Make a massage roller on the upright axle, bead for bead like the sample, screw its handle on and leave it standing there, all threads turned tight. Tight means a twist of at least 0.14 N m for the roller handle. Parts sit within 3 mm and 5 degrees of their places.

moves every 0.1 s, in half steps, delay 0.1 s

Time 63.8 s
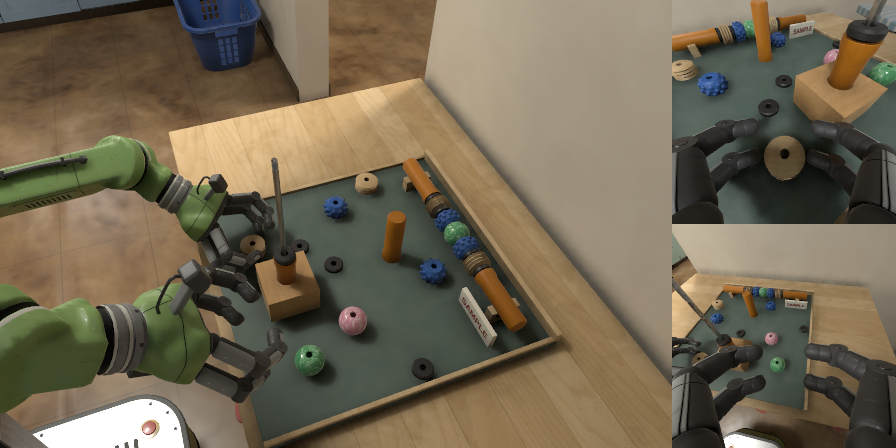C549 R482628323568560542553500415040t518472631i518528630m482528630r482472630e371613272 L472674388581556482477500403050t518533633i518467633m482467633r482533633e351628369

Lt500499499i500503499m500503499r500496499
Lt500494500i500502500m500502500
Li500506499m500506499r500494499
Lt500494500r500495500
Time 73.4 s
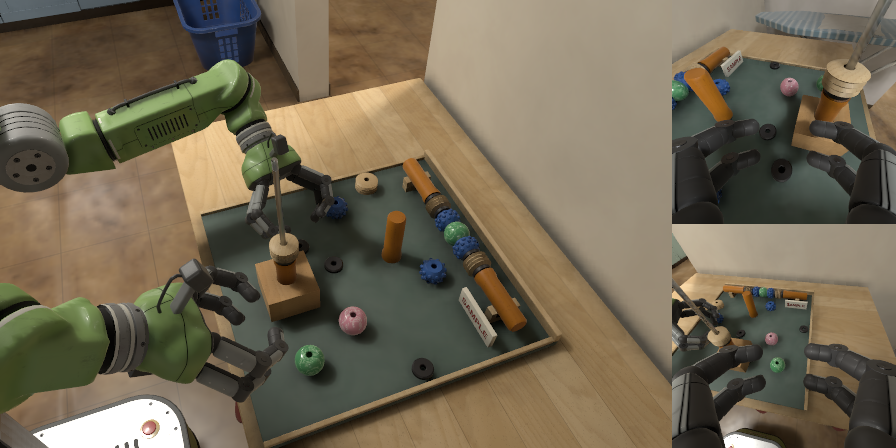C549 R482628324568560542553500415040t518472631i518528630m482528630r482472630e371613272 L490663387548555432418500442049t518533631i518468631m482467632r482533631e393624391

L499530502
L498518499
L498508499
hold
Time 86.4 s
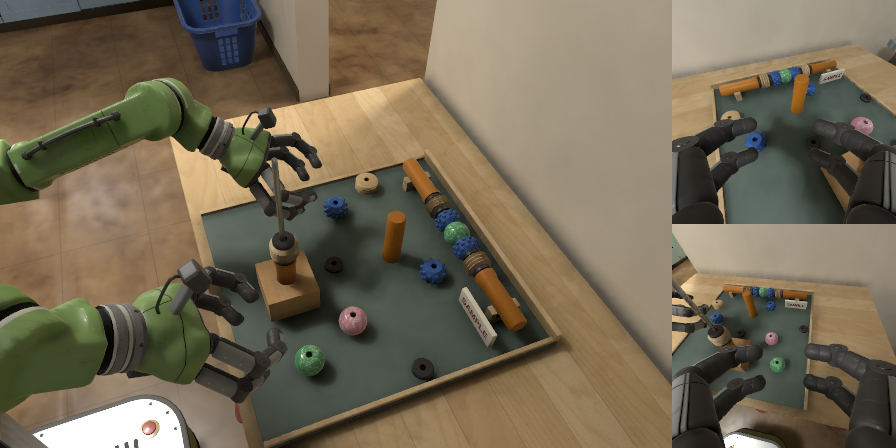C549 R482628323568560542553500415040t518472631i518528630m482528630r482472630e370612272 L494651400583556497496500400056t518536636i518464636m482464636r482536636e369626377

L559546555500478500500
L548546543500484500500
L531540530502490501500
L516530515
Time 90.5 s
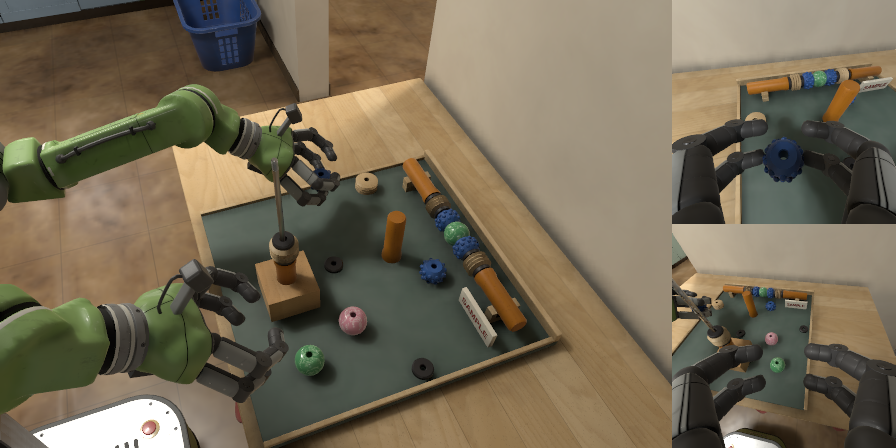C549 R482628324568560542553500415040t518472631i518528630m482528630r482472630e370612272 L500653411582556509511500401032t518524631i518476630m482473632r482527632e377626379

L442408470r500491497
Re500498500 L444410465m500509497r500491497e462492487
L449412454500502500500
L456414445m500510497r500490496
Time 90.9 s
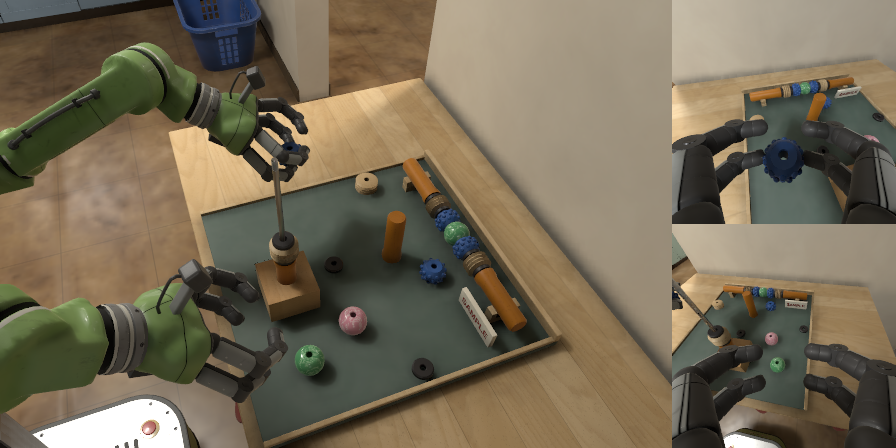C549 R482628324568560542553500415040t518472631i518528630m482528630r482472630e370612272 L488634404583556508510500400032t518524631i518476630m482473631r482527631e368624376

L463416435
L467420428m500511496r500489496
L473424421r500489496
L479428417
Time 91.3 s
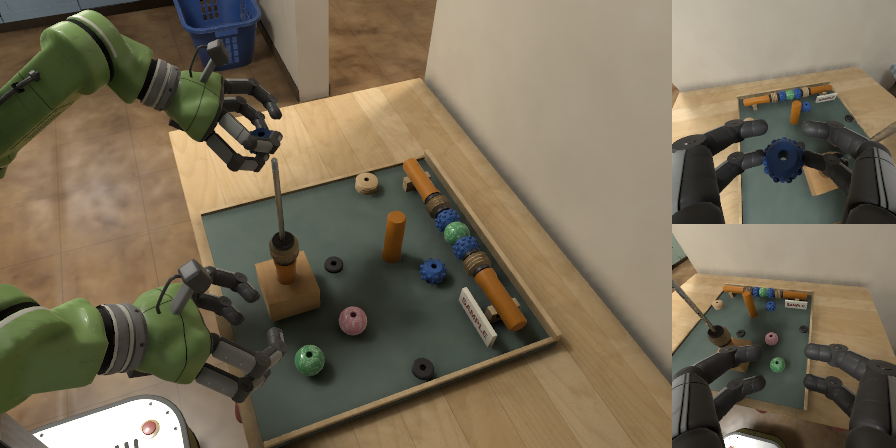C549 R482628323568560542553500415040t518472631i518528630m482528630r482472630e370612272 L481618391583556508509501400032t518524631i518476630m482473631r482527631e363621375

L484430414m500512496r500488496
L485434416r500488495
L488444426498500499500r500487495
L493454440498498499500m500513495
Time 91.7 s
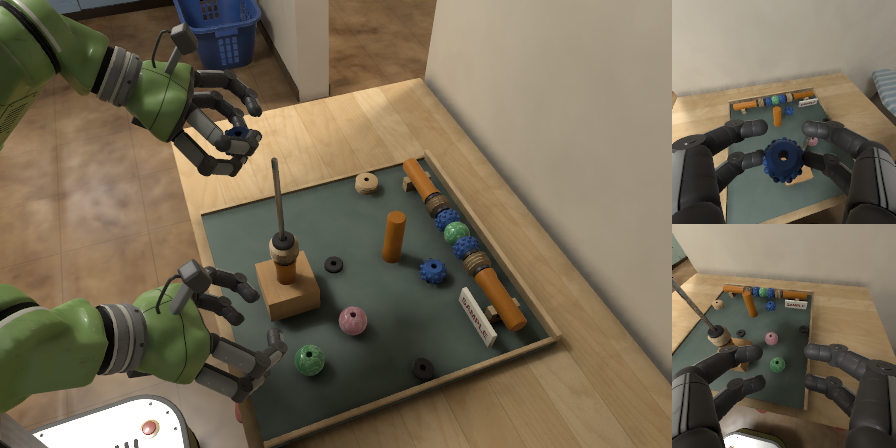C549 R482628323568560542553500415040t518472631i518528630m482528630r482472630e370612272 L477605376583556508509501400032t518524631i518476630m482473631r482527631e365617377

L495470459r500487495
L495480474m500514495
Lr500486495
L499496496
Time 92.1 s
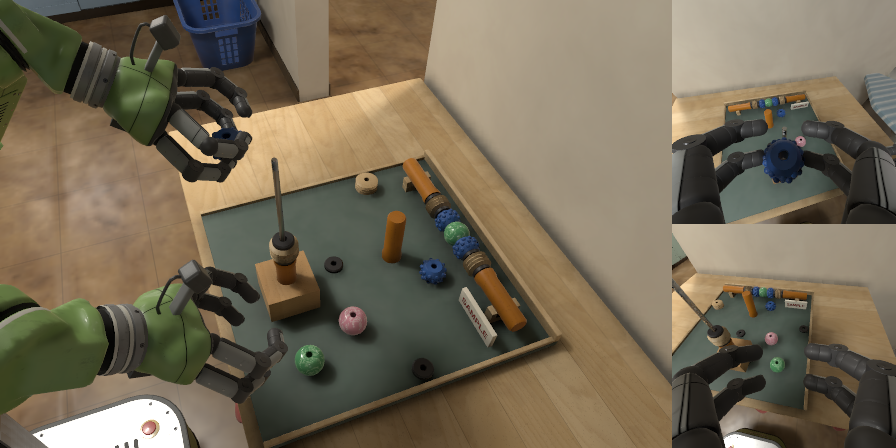C549 R482628323568560542553500415040t518472631i518528630m482528630r482472630e370612272 L476598366583556509510500401032t518524631i518476630m482473631r482527631e369615376

L500500500m500515494r500485494
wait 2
Lr500484494
L504500501m500516494
L514498502
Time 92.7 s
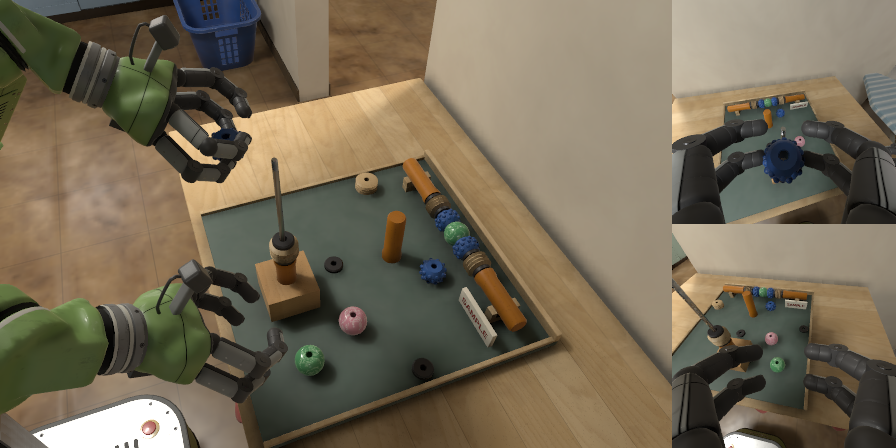C549 R482628323568560542553500415040t518472631i518528630m482528630r482472630e370612272 L476598366583556508510500401032t518524631i518476630m482473631r482527631e370615376

L528498504
L539498503m500517493r500483493
L541502504
L538502505
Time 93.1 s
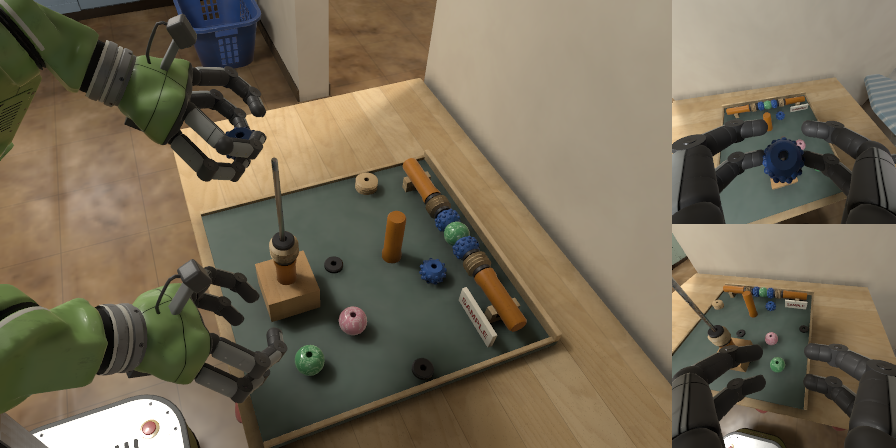C549 R482628323568560542553500415040t518472631i518528630m482528630r482472630e370612272 L481598367583556508510500400032t518524631i518476630m482473631r482527631e374614375

L530502505m500518493r500482493
L520504502
L510508501500500500500
L502512501m500518492
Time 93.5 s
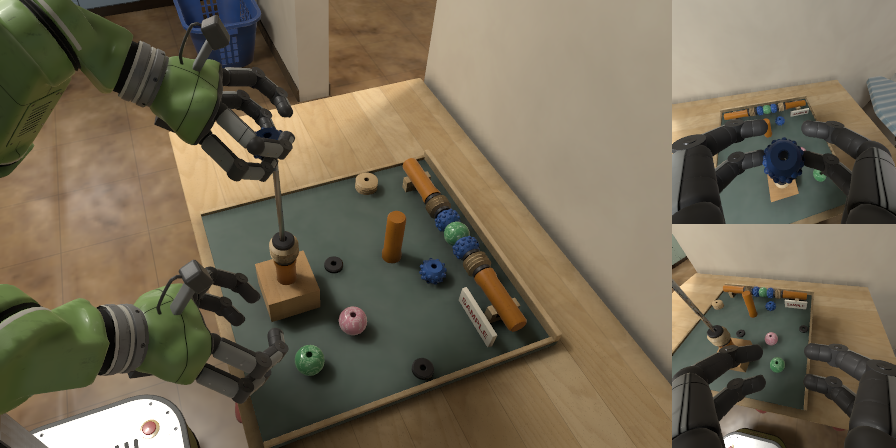C549 R482628323568560542553500415040t518472631i518528630m482528630r482472630e370612272 L488599367583556508510500401032t518524631i518476630m482473631r482527631e379614374

L498516501r500481492
L498518501m500519492
L498514501
hold
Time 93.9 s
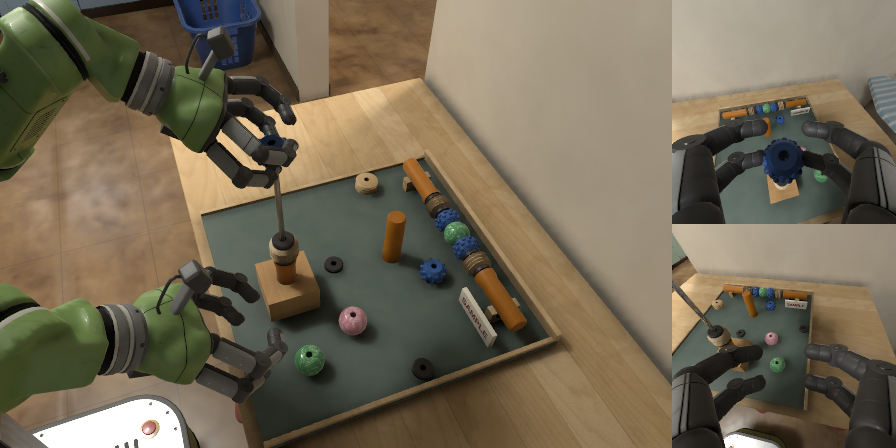C549 R482628323568560542553500415040t518472631i518528630m482528630r482472630e370612272 L489601367582556508510500401032t518524631i518476630m482474631r482526631e378615375

Lr500480492
Lm500520492
Lm500520491
L498512499r500480491
L498534499
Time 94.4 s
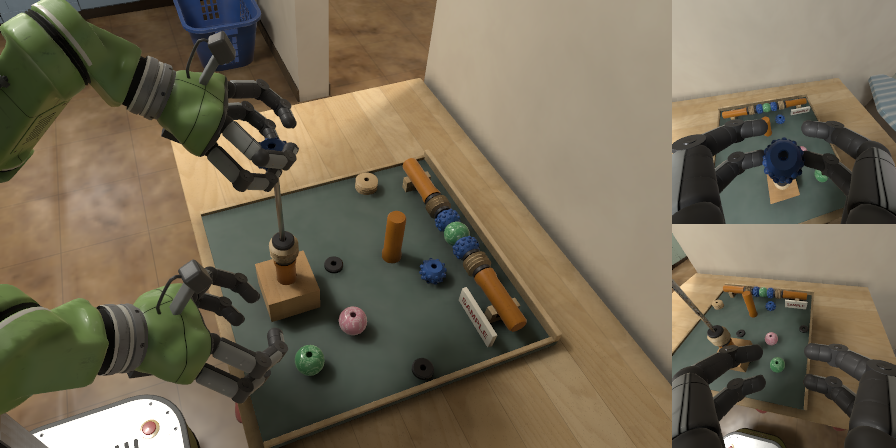C549 R482628323568560542553500415040t518472631i518528630m482528630r482472630e370612272 L489603368583556508510500401032t518524631i518476630m482474631r482526631e378615375

L498560499m500521491r500479491
L499576502
L498586501
L498588499
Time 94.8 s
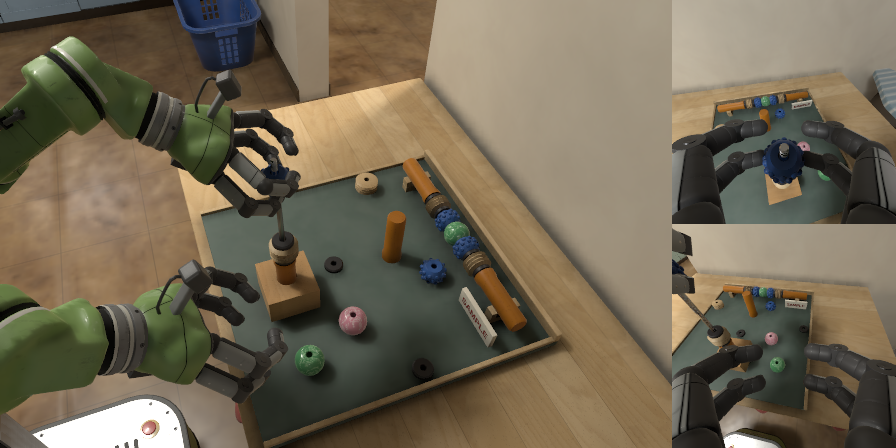C549 R482628323568560542553500415040t518472631i518528630m482528630r482472630e370612272 L489613367582556508510500401032t518524631i518476630m482474631r482526631e373618376

L498586499m500522490r500479490
L498584499
L498570501r500478490
L498552499
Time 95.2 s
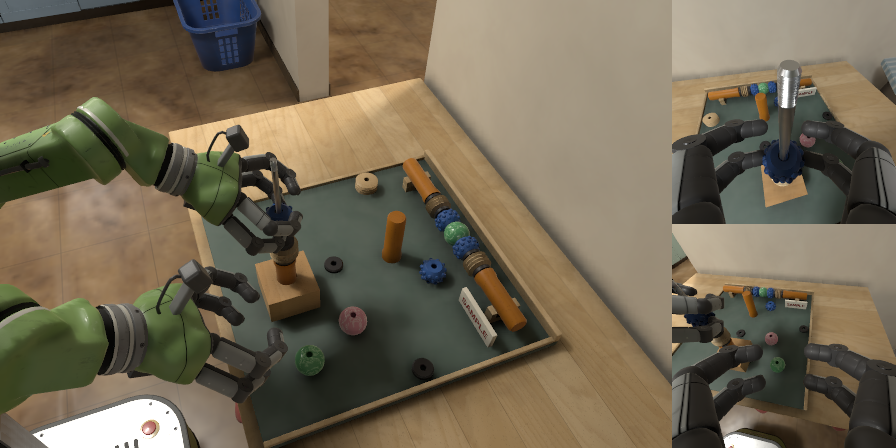C549 R482628323568560542553500415040t518472631i518528630m482528630r482472630e370612272 L489633367582556508510500401032t518524631i518476630m482474631r482526631e366622377

L500530500
Lm500523490
hold
L498498501m500523489r500477489
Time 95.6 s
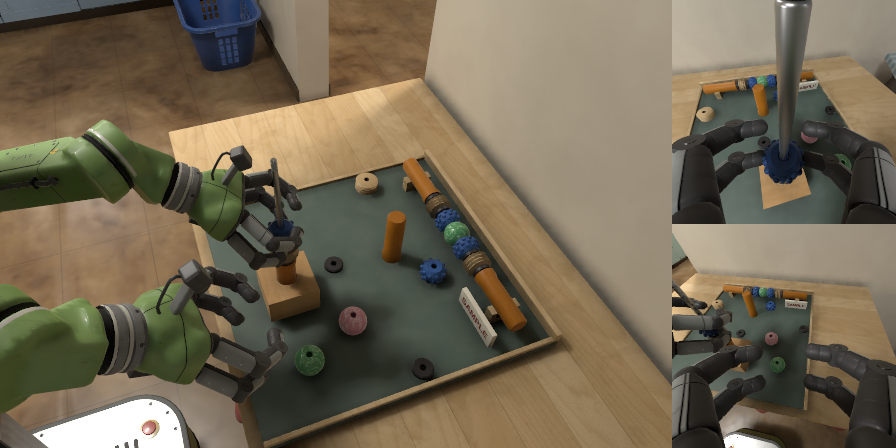C549 R482628323568560542553500415040t518472631i518528630m482528630r482472630e370612272 L489639367582556508510500401032t518524631i518476630m482474631r482526631e364623377

hold
Rt500496501i500504501m500504501r500496501 Lt500506500i500493500m500517491r500483491
Rt500494503i500507504m500506504r500493504 Lt500510502i500489503m500513496r500486496
Lm500512497r500488497
Lt500505502m500511498r500489498
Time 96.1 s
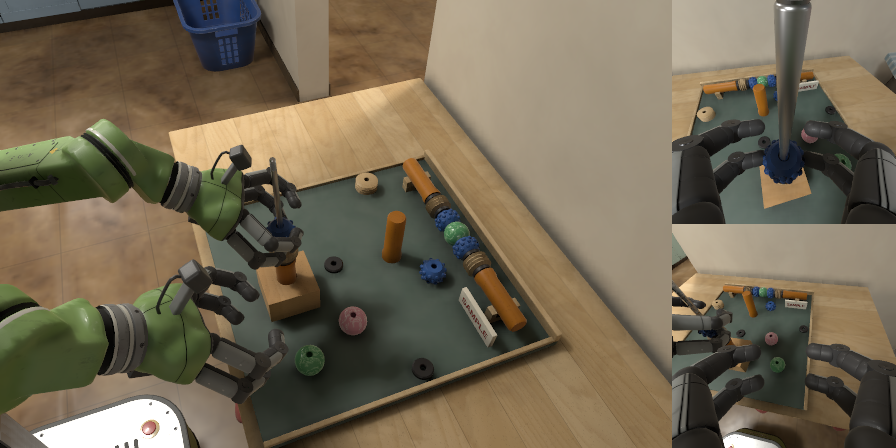C549 R482628323568560542553500415046t518469632i518531632m482531632r482469632e370612272 L489639368583556508510500401042t518529631i518471631m482474631r482527631e364623377

Rt500499500 Li500498501m500509498r500490498
Lt500500501m500508499r500492499
Lt500500501m500507499r500493499
Rt500499501 Lm500505500r500494499
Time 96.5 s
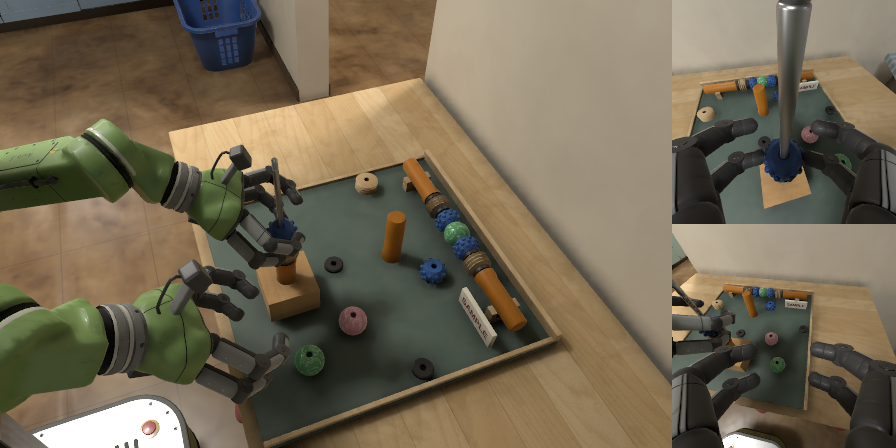C549 R482628323568560542553500415052t518466633i518535634m482534634r482465634e370612272 L489638368583556508510500401053t518534633i518465633m482473632r482527632e364623377

R503508505 L490500499m500504500r500496499
R511520512t500500501 L471498498m500503499r500497499
R522540523499498502500 L448492508m500502499r500498499
R535560537498496501500e522510502 L427486522499498502500m500501499r500500499e431496513
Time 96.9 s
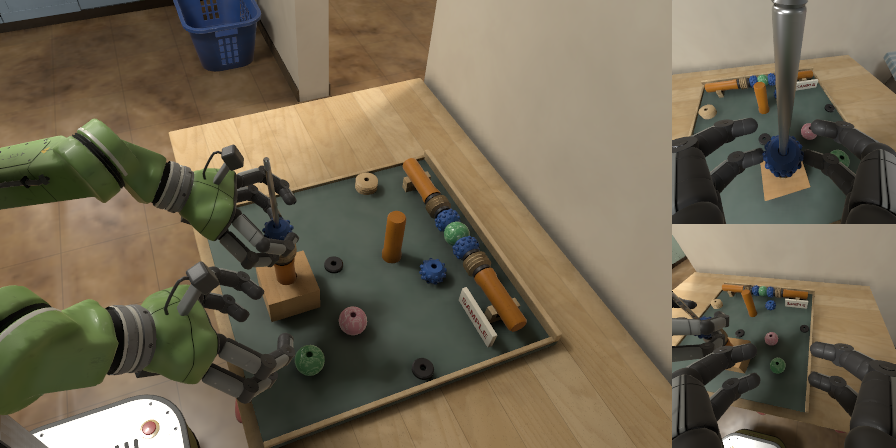C549 R484631325568560542553500415053t518465634i518535634m482534634r482465634e371612272 L485638367582556508510500400053t518534634i518465634m482472634r482528633e362623378

R541578545497496503500 L416478546m500496501r500504501
R544588550497496503500 L419474570501496504500m500493502r500507502
R543588546499496504500 L427474585501494504500m500493501r500507501
R537588538499498504500 L434472591501494504500
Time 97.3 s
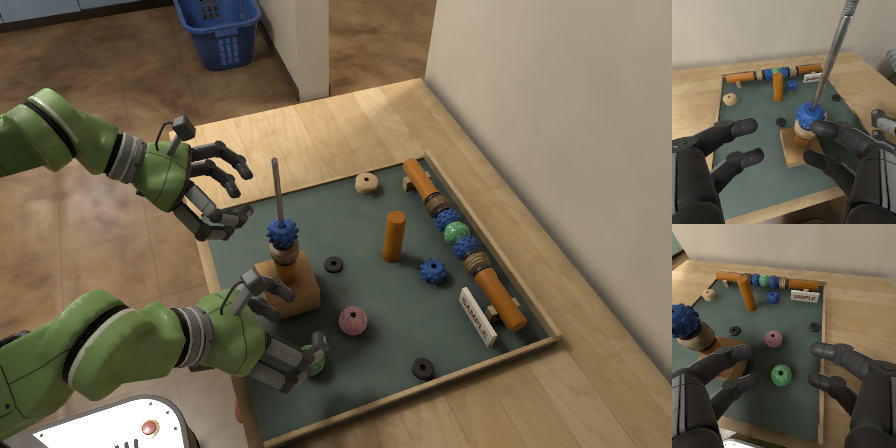C549 R491645333565562543555500417053t518466634i518535634m482534634r482465634e382616274 L471635376582557509511500401053t518534634i518465634m482471634r482530633e346620379

R526576526e524512509 L439472586499494504500m500497500r500503500e458484444
R514558517e513500504 L446474576e480496442
R505538506498498499500 L458482558501496502500e496500451
R499522502 L470488539
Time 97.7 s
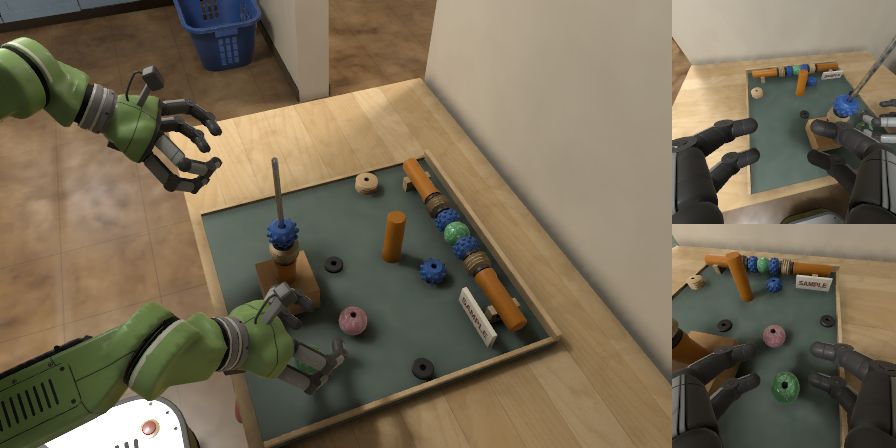C549 R497661339564564543556500417053t518466634i518535634m482534634r482465634e389619277 L457629395580559512515500401053t518534634i518465634m482466634r482534634e337617369

R500512500500500500500 L483492522
L493496510499498502500
R500500500
hold
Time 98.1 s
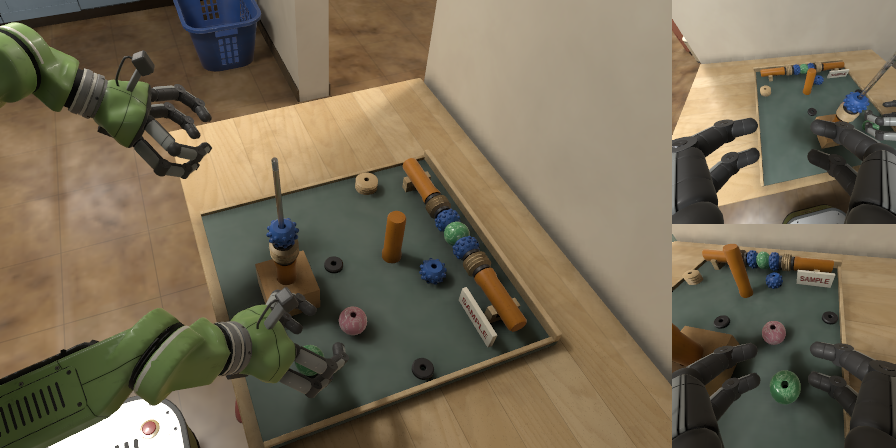C549 R497664339564564543556500417053t518466634i518535634m482534634r482465634e389619277 L454627399579560513516500401053t518534634i518465634m482466634r482534634e337616364

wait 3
L500500500
L502502501
hold
L500500500
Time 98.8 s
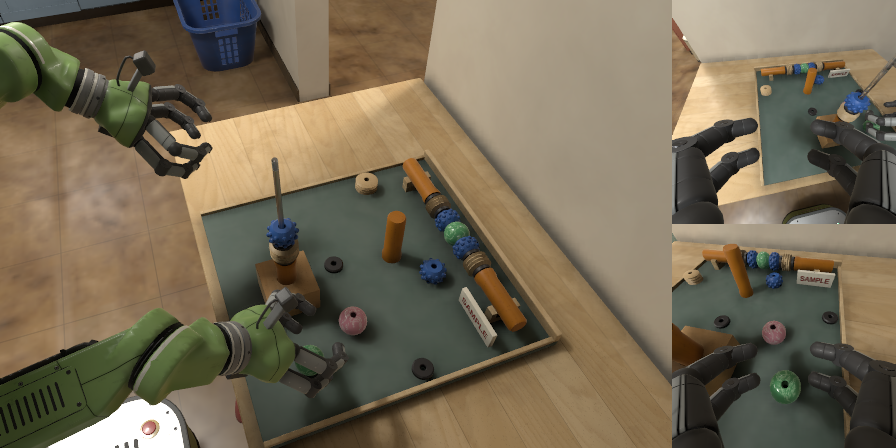C549 R497664339564564543556500417053t518466634i518535634m482534634r482465634e389619277 L454627399579560513516500401053t518534634i518465634m482466634r482534634e338616364

hold
R500502500
R500514500
R498526499
R498536499
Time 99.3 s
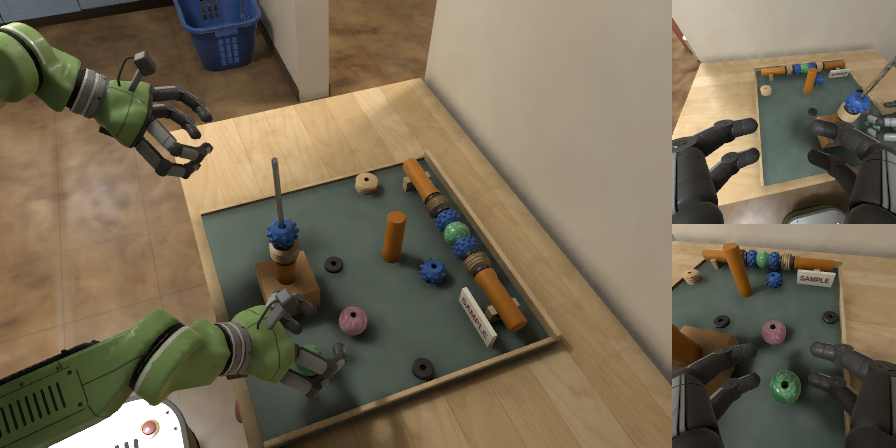C549 R497664339564564543556500417053t518466634i518535634m482534634r482465634e390620277 L454628399579560513516500401053t518534634i518465634m482466634r482534634e338617364

R498538499
R500532500
R498524499
hold
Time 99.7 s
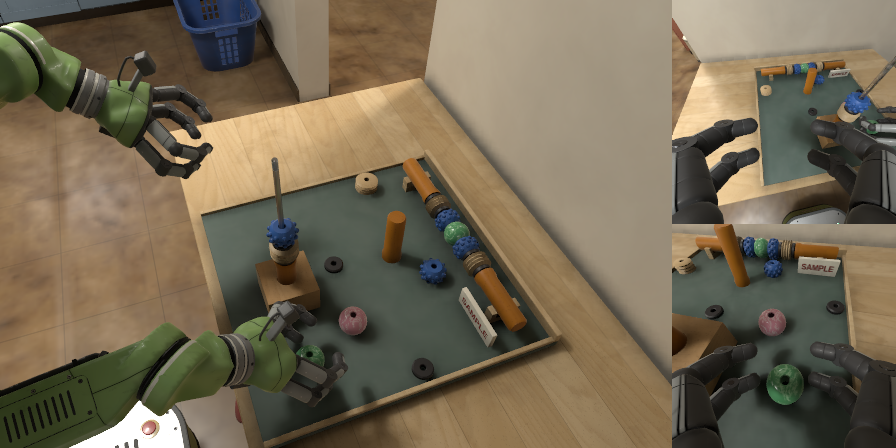C549 R497672339564564543556500417053t518466634i518535634m482534634r482465634e390621277 L454628399579560513516500401053t518534634i518465634m482466634r482534634e338617364

R498504499
hold
hold
Rt500502497i500497496m500498496r500503496
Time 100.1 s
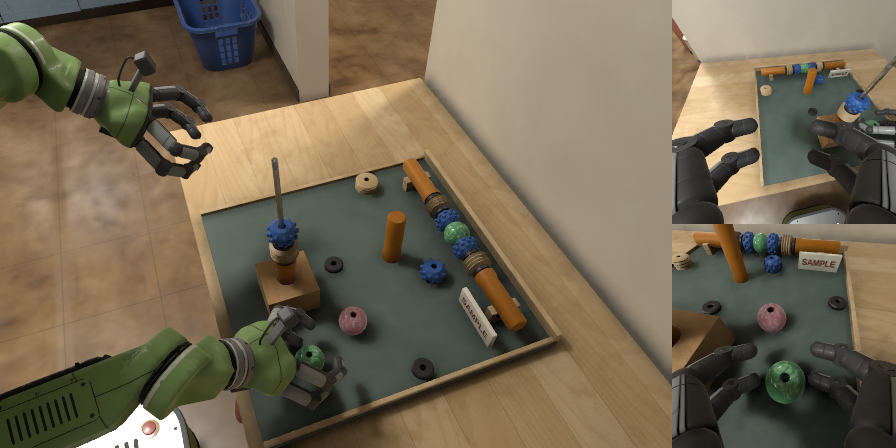C549 R497673339564564543556500417053t518466634i518535634m482534634r482465634e390621277 L454628399579560513516500401053t518534634i518465634m482466634r482534634e338617364

Rt500508496i500492496m500492496r500508496
Rt500502500i500499500m500499500r500501500
Rt500501500i500497500m500497500r500503500
Rt500497499i500497499m500497499r500503499
Rt500504498i500493498m500492498r500507498
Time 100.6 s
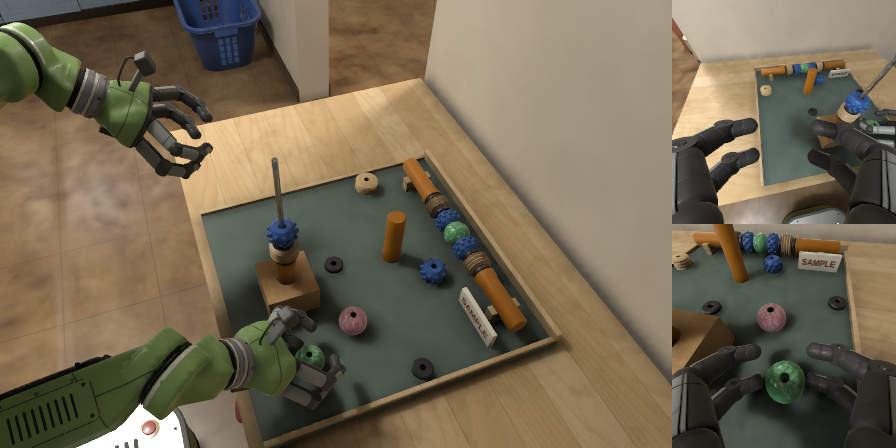C549 R497673339564564543556500417044t518470632i518531632m482530632r482469632e390621277 L454628399579560513516500401053t518534634i518465634m482466634r482534634e338617364

Rt500502499i500497499m500497499r500501499
Rt500502499i500495498m500495498r500500498
Rt500502498i500493497m500492496r500504497
Rt500504498i500491496m500490495r500507496
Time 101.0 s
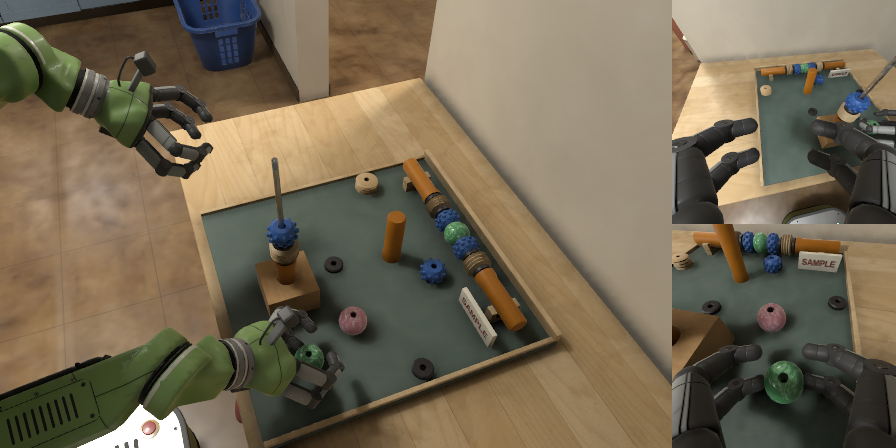C549 R497673339564564543556500417038t518471631i518526631m482527631r482472631e390621277 L454628399579560513516500401053t518534634i518465634m482466634r482534634e338617364

R500498500m500491497
R500496500t500505499i500494499m500489497r500510497
R500486500
R498474499
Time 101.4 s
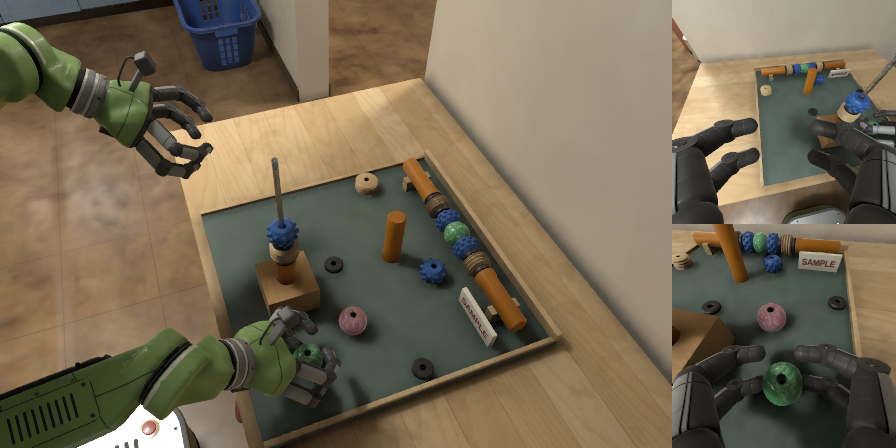C549 R497673339564564543556500417025t518476629i518517627m482524630r482472629e390621277 L454628399579560513516500401053t518534634i518465634m482466634r482534634e338617364

R495454503
R492438506
R486418511500498500500
R479406515
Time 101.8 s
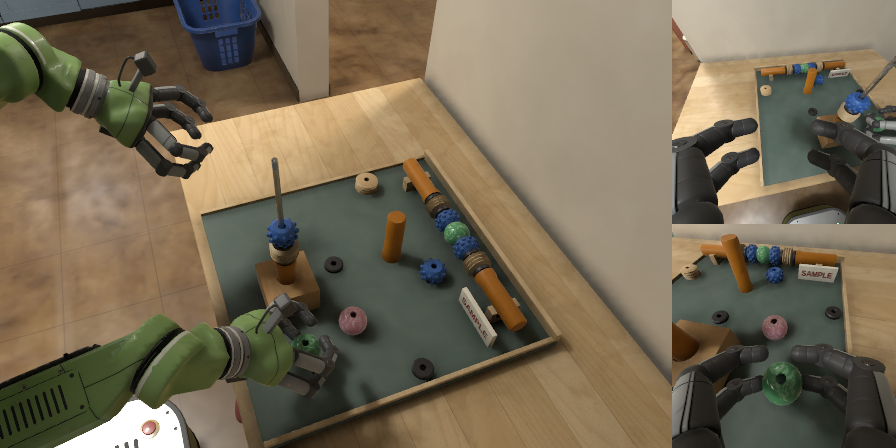C549 R496665340564564543556500417020t518478628i518514627m482524630r482472630e389619276 L454628399579560513516500401053t518534634i518465634m482466634r482534634e338617364

R473398519499496502500t500499500
R470400523499496502500i500501501m500491497r500509498
R472400525500494500500e507486496
R472400525t500500503i500508504m500499501r500506501e515494500
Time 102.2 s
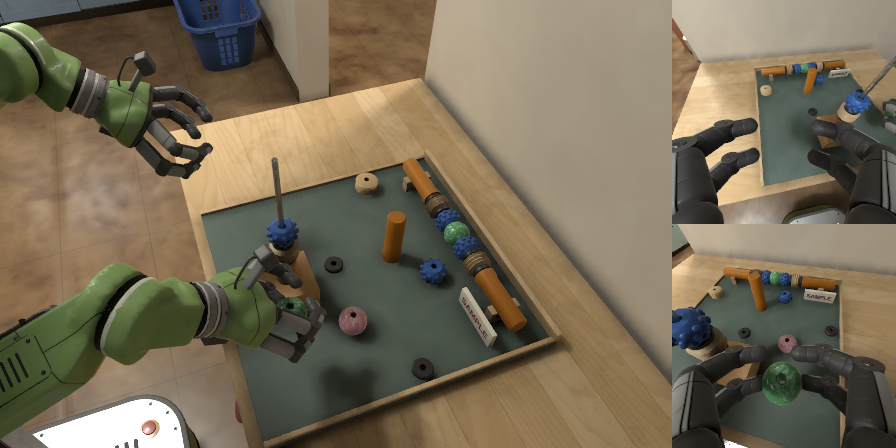C549 R492648343562564544558500418021t518478628i518514627m482524630r482472630e388615274 L454628399579560513516500401053t518534634i518465634m482466634r482534634e338617364

R473400528500496500500i500508503r500507501e522494504
R474400532t500500502r500508500e531494513
R474400538m500497499r500508499e541494523
R475404543m500495498r500508498e547492531
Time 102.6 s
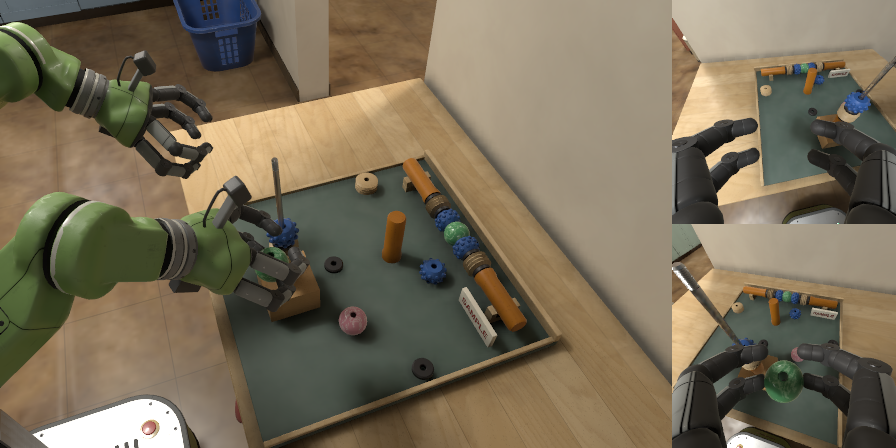C549 R486625349561564546560500420028t518477631i518522630m482526632r482473632e392613275 L454628399579560513516500401053t518534634i518465634m482466634r482534634e338616364

R476406545e548480537 Le498498499
R478412546500502500500m500493497r500508497
R482426541m500492497
R485442531500504500500m500492496r500508496
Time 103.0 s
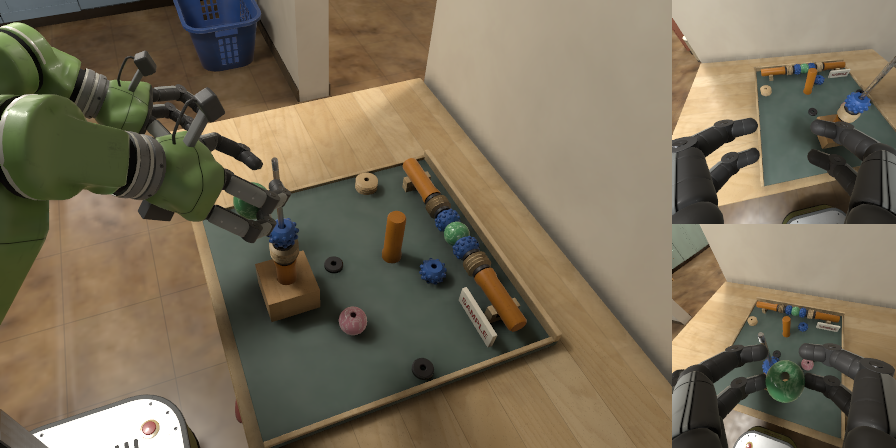C549 R481606358562564545560500420029t518477631i518523631m482527632r482475632e401610282 L454628399579560513516500401053t518534634i518465634m482466634r482534634e338616364

R489462522m500491496r500509496
R492476512m500490496
R496488505m500490496r500509496
Rm500489496r500510496
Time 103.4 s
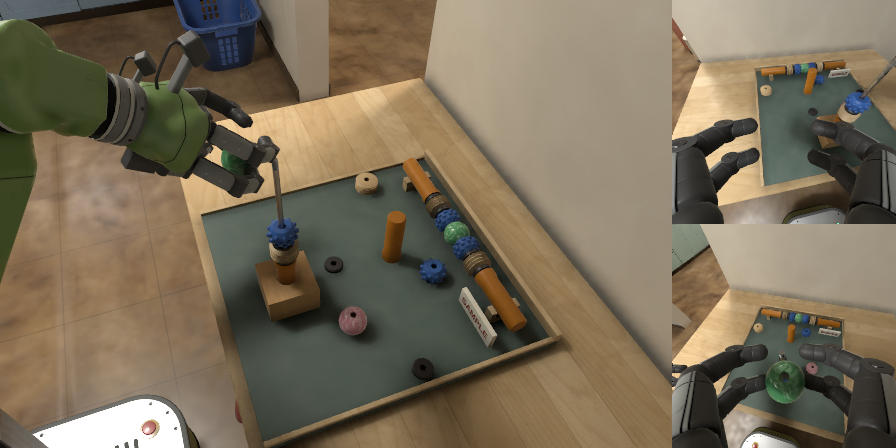C549 R479598363563564544558499419029t518477631i518523631m482527632r482475632e406607287 L454628399579560513516500401053t518534634i518465634m482466634r482534634e338616364

Rm500488495
Rr500510495
R500500500m500487495
R507498506m500487495r500511495
R516498511m500486495
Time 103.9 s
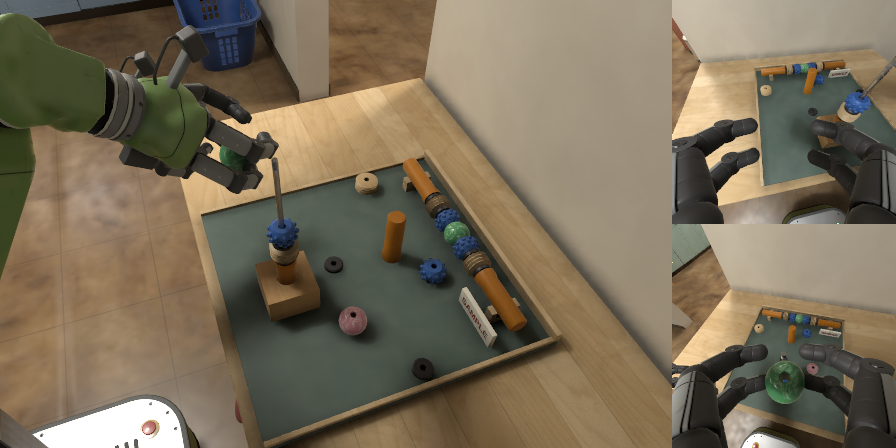C549 R479597363563564544558500419029t518477631i518523631m482526631r482475631e406606287 L454628399579560513516500401053t518534634i518465634m482466634r482534634e338616364

R524498517m500486494r500512495
R527500522
R527500522m500485494
R525500520r500513495
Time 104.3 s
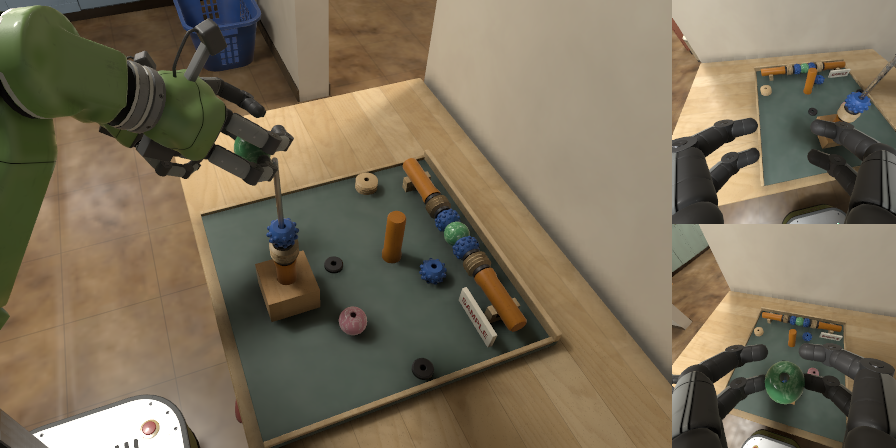C549 R483597366563564544558499419029t518477631i518523631m482526631r482475631e409606291 L454628399579560513516500401053t518534634i518465634m482466634r482534634e338616364

R517502513m500484494
R510506507r500514494
R504510501502500501500m500483493
R500514500
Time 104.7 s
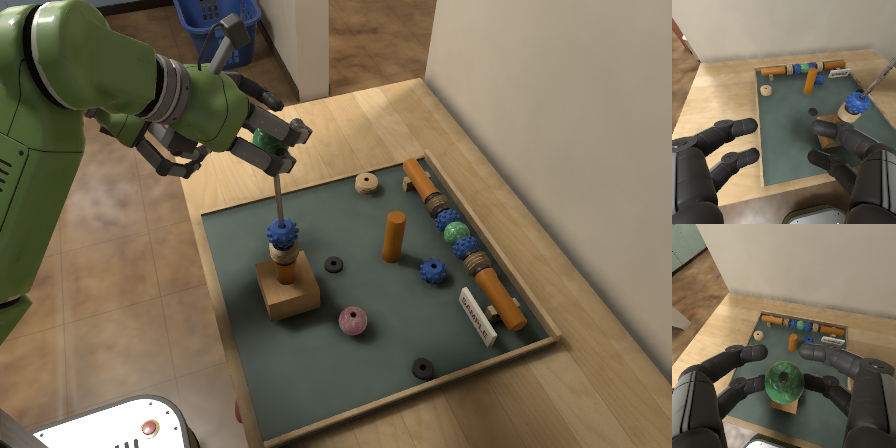C549 R488598370562564544558499419029t518477631i518523631m482526631r482475631e411605295 L454628399579560513516500401053t518534634i518465634m482466634r482534634e338616364

R497516497m500483493r500515494
R496514499
R498508499m500482493
Rm500482492r500516493
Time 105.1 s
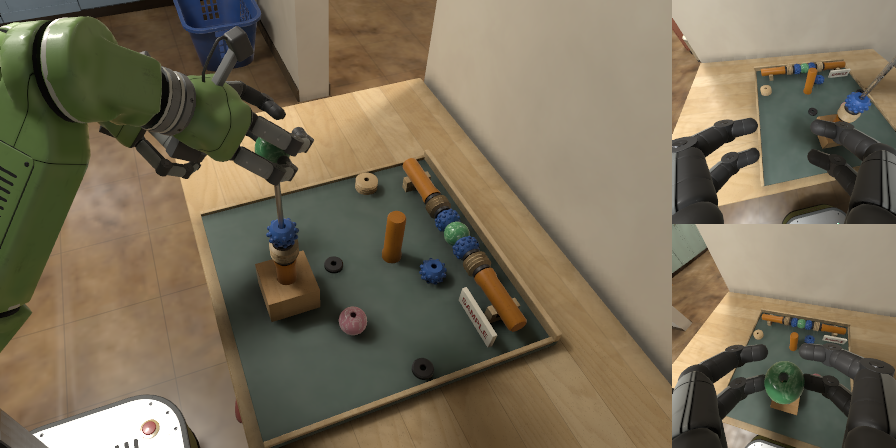C549 R487601370562564545558500419029t518477631i518523631m482525631r482475631e411607293 L454628399579560513516500401053t518534634i518465634m482466634r482534634e338616364

hold
Rm500481492r500517493
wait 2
R499498498r500518493
Rm500480491r500518492
Rr500519492
hold
Rm500479491
Rr500520492
R499508498m500479490r500520491
R499526498
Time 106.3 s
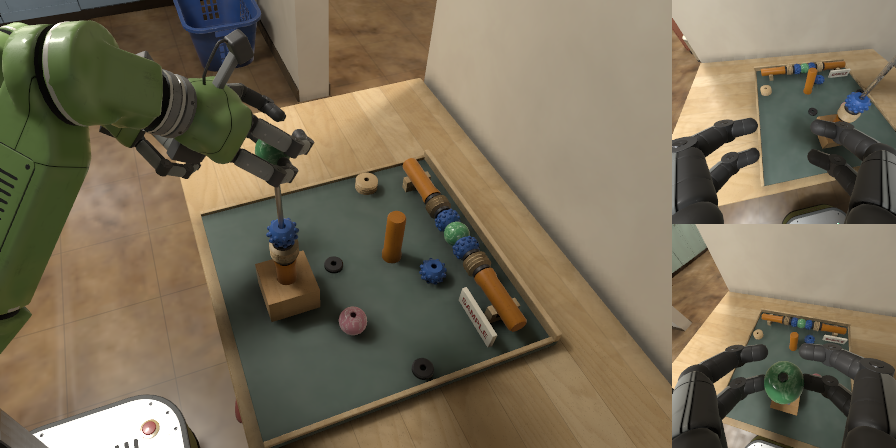C549 R488602370562564545558500419029t518477631i518523631m482525631r482474631e410607293 L454628399579560513516500401053t518534634i518465634m482466634r482534634e338616364

R498548499m500479490r500521491
R498564499
R499572498m500478490r500522490
R499574498
